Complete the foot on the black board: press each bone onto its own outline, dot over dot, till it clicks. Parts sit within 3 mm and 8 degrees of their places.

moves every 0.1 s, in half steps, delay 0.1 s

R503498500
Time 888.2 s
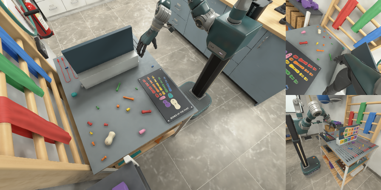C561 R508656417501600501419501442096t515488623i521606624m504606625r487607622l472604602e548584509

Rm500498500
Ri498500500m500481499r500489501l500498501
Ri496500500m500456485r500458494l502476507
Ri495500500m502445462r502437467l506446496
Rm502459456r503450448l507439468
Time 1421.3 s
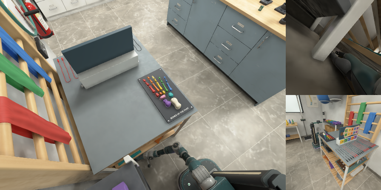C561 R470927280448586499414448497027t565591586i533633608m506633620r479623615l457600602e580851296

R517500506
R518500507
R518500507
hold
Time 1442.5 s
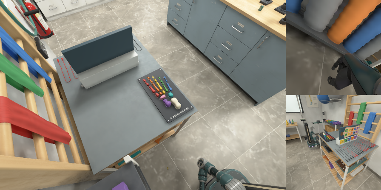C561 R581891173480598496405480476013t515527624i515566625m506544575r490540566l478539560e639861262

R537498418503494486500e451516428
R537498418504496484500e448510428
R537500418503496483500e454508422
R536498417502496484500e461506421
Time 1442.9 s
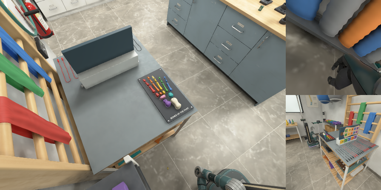C561 R590891155491600498404491472013t515527624i515566625m506544575r490540566l478539560e630865245

R530498434503496489500e469500435
R514498466e482498467
hold
hold
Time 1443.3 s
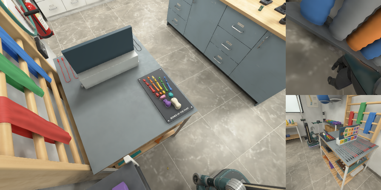C561 R595891144498600500405498470013t515527624i515566625m506544575r490540566l478539560e624866232

R500498500
R500494500
R500484500e500484503
R500472500e500468503
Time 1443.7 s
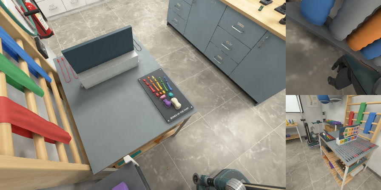C561 R595889144498600500405498470013t515527624i515566625m506544575r490540566l478539560e624865232

R500466500e501464501
R501476501e501474501
hold
R500498500
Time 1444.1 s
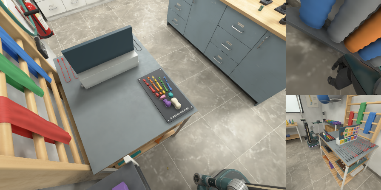C561 R595885144498600500405498470013t515527624i515566625m506544575r490540566l478539560e624859232

hold
hold
hold
B500499499
B499493497
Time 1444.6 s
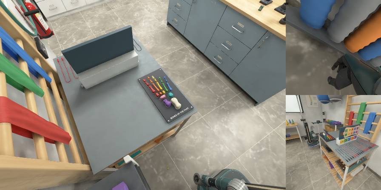C561 R595884144498600500405498470013t515527624i515566625m506544575r490540566l478539560e624859232

B497483493
B495472489
B493462485
B492453481
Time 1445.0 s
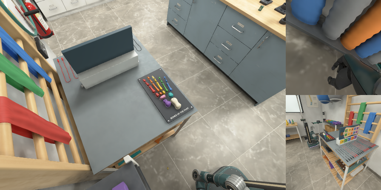C561 R591884154498600500404498473013t515527624i515566625m506544575r490540566l478539560e622859239

B490446478
B489440476
B488437475
B488435474
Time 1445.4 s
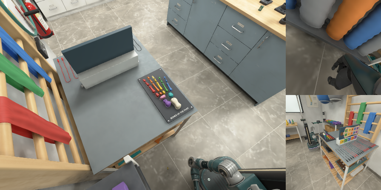C561 R579884184498600500402498479013t515527624i515566625m506544575r490540566l478539560e616859265

B487434473
B487435474
B488438475
R500500500500500500500 B490444477
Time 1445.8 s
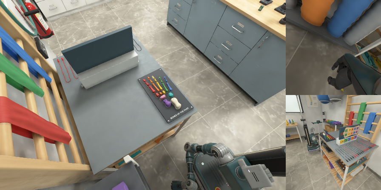C561 R568884220498600500401498487013t515527624i515566625m506544575r490540566l478539560e612859298

B491450479
B492457483
R501498499 B494466486
B496476490
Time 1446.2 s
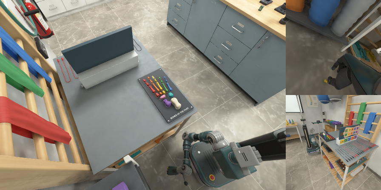C561 R562885247498600500400498493013t515527624i515566625m506544575r490540566l478539560e610859324

B498487494
hold
hold
R501516501 B500500500
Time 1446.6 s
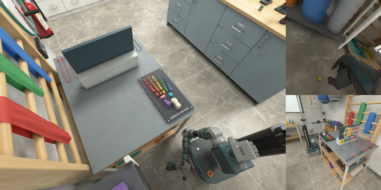C561 R561884254498600500400498494013t515527624i515566625m506544575r490540566l478539560e610859332

R503536506
R504556507e511500520
R506568506e506498520
R503572506e510500516
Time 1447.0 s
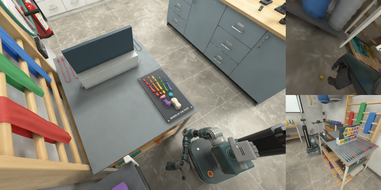C561 R562893255498600500400498494013t515527624i515566625m506544575r490540566l478539560e612860335

R501566504500502500500e504496510
R501552501e500496506
R501538501e501500504
R501520501
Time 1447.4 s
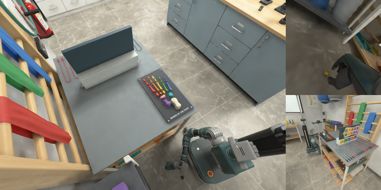C561 R562907256498600500400498495013t515527624i515566625m506544575r490540566l478539560e613859337

hold
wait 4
R499498499
hold
hold
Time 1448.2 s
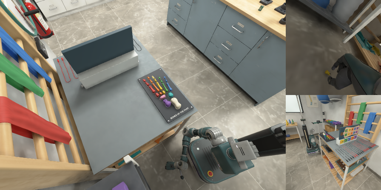C561 R562908256498600500400498495013t515527624i515566625m506544575r490540566l478539560e613859337

hold
R494510491499502501500
R490522484499504501500
R493526490e494502486
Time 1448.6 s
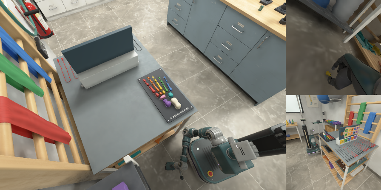C561 R561910254498600500400498496013t515527624i515566625m506544575r490540566l478539560e613859336

R497522497e490496499
R500518500e493496501
R500514500
R500508500
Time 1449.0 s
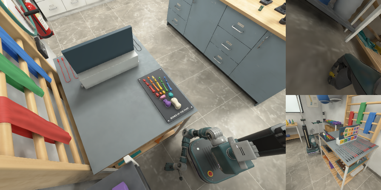C561 R560914253498600500400498497013t514527624i515566625m506544575r490540566l478539560e612859334

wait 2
R501504501
R503500500t501502500i500498500
Rt501504500i500496500
hold
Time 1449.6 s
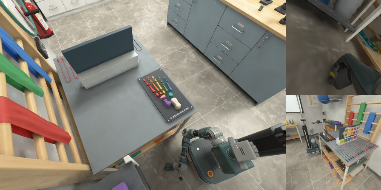C561 R561914253498600500400498497012t514527624i515566625m506544575r490540566l478539560e612859334

Rt501504500i500496500
Rt501505500i500496500
Ri500496500
Rt501506500i501496500
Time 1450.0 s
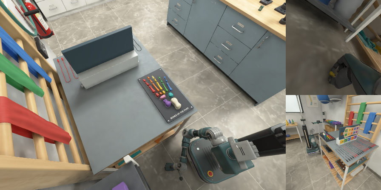C561 R561914253498600500400498497007t514530625i516560625m506544575r490540566l478539560e612859334

Rt501506500i501496500
Rt501507499i501496500
Rt501508499i500496500
Rt501505499i500499500m500500499
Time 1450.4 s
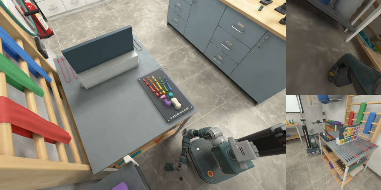C561 R561914253498600500400498497003t514532625i516557626m506544575r490540566l478539560e612859334

Rt501506499i500497499m500500498r500500498l501500498
Rm500500497r500500497
Rm500500497l500500498
Rl500501498
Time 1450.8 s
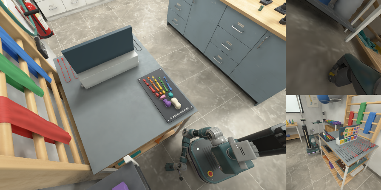C561 R561914253498600500400498497003t514532625i516556626m506544572r490540564l479539558e612859334

hold
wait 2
R500500503
R500498503
R500494500
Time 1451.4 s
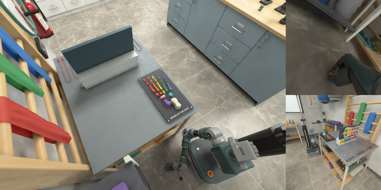C561 R561914253498600500400498497002t515533625i516557626m506544571r490540563l479540557e612859334

R500490500
R500486500t500504499m500500499r500501499
R500482500
R500476500
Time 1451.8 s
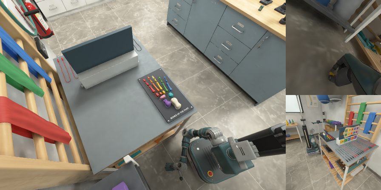C561 R561911253498600500400498497002t515533625i516557626m506544570r490541563l479540557e611859335

R500476500
R500484500
hold
R500498500
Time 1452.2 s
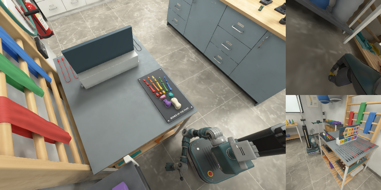C561 R561908253498600500400498497002t514533625i516557626m506544570r490541562l479540557e611859335

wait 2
R500494500
R500488500
R500480500
R500474500
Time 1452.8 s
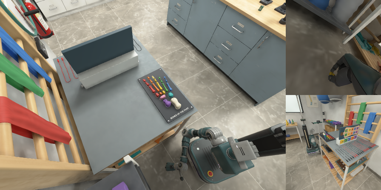C561 R561906253498600500400498497002t514533625i516557626m506544570r490541562l479540557e611859335

R500468500
R501464499
R500464500e486496500
R500466500e486494500
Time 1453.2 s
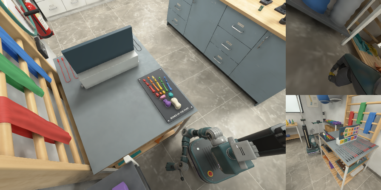C561 R561900254498600500400498497002t514533625i516557626m506544570r490541562l479540557e610859335

R500472500
R501478499
R500484500
R499490499
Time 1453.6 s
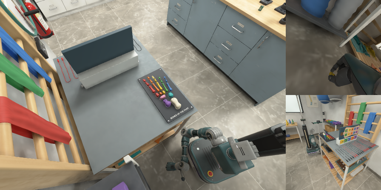C561 R561894254498600500400498497002t514533625i516557626m506544570r490541562l479540557e608858335

hold
hold
hold
hold
Re518510493
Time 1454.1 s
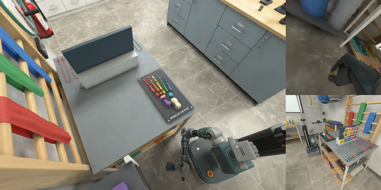C561 R561893253498600500400498497002t514533625i516557626m506544570r490541562l479540557e608858335

hold
hold
hold
R501498501
R501492501e506496497
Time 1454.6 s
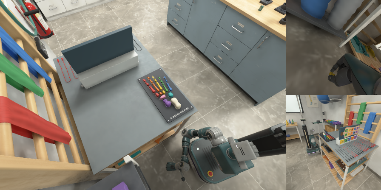C561 R561893253498600500400498497002t514533625i516557626m506544570r490541562l479540557e610859334

R500480500e506484497
R500466497e501468499
R500454500e499458499
R500446500e499456499
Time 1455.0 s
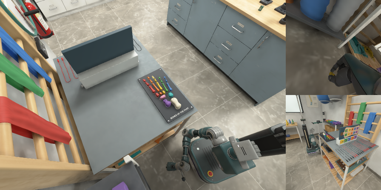C561 R561887253498600500400498497002t514533625i516557626m506544570r490541562l479540557e610855333

R500448500e499458499
R501458499e500460500
R500462500e500460500
R500462500e500460500
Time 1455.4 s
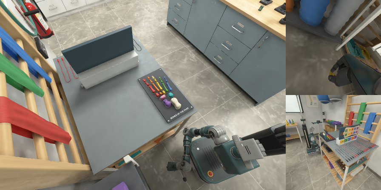C561 R561877253498600500400498497002t514533625i516557626m506544570r490541562l479540557e610846333

R500460500e500460500
R500458500e500460500
R500458500e500460500
R501460499e500460500
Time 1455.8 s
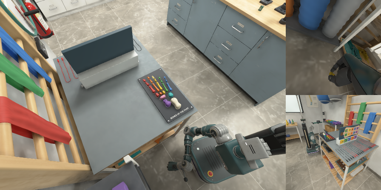C561 R561867254498600500400498497002t514533625i516557626m506544570r490541562l479540557e610835333

R501462499e500460500
R500466500e501460501
R500478500e503466503
hold
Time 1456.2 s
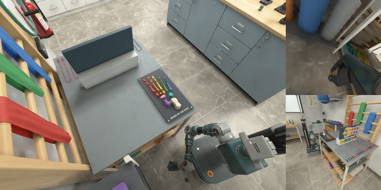C561 R561860253498600500400498497002t514533625i516557626m506544570r490541562l479540557e610827333

hold
hold
hold
hold
Re510504496
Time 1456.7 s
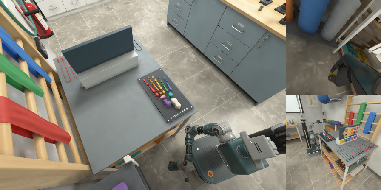C561 R561860253498600500400498497002t514533625i516557626m506544570r490541562l479540557e611827333

Re533514485
Re552522476
R503500500e560524469
Re553518471
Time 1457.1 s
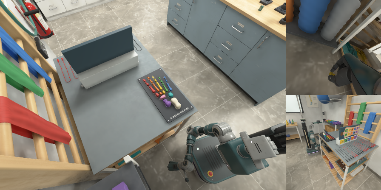C561 R561860253498600500400498497002t514533625i516557626m506544570r490541562l479540557e620831329

hold
hold
hold
hold
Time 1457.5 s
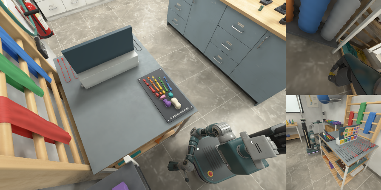C561 R561860253498600500400498497002t514533625i516557626m506544570r490541562l479540557e623832327

hold
R500494500
R500484500e504486499
R500474500e504472499
R501466499e503462500
R503458500e500460500
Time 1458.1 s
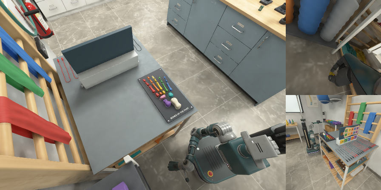C561 R561857253498600500400498497002t514533625i516557626m506544570r490541562l479540557e624829327

R501450501e499458499
R500446500e497458497
R499452499e497458497
R501458499e499458499
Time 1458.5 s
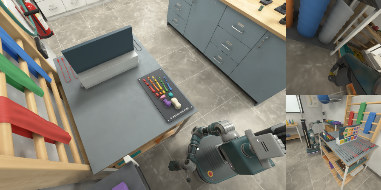C561 R561847254498600500400498497002t514533625i516557626m506544570r490541562l479540557e624820327

R501460499e500458500
R500456500e500458500
R500460500e500458500
R501458499e500458500
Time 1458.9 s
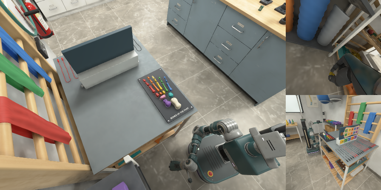C561 R561837253498600500400498497002t514533625i516557626m506544570r490541562l479540557e624811326

R503456500e500458500
R500458500e500458500
R500458500e500458500
R501460499e500458500
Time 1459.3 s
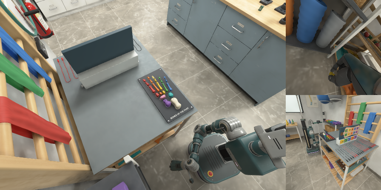C561 R561828253498600500400498497002t514533625i516557626m506544570r490541562l479540557e624802326

R501458499e500458500
R501456501e500458500
R501456501e500458500
R501458499e500458500
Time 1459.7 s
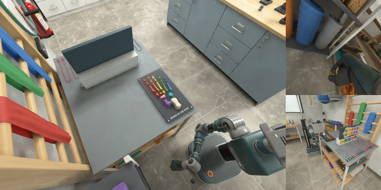C561 R561818254498600500400498497002t514533625i516557626m506544570r490541562l479540557e624790326

R501460499e500458500
R501458499e500458500
R500458500e500458500
R500458500e500458500
